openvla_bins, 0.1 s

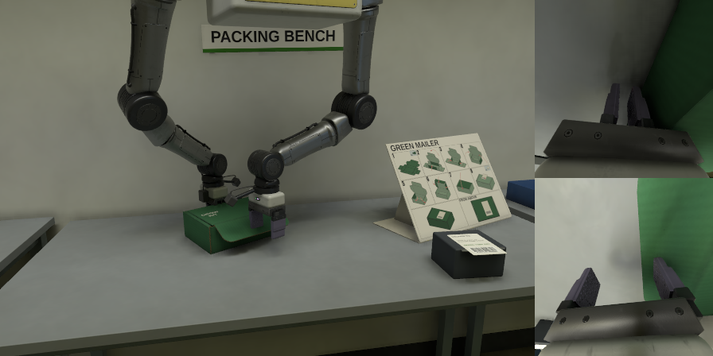R -1 134 1028, 2 97 24, -60 -18 78, 84. L -172 124 1260, 3 97 23, 61 17 -77, 16. Base. Camera 1245, -3 -97 -24

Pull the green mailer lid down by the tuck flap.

128 122 125 128 128 128 228 128 128 128 128 128 128 44 128 128 128
